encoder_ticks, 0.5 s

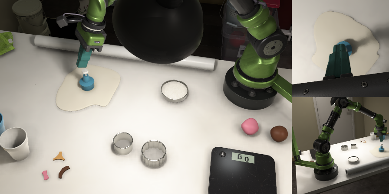R joints 23 35 -23 90 24 51 107, 442 -304 111, 37 -3 -93, -9 -100 0, 0. Camera 701 441 799, -37 -56 -74, -83 55 0
2313,2445,1791,3076,2321,2631,3267,0

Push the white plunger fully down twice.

2292,2338,1744,3074,2219,2751,3278,52
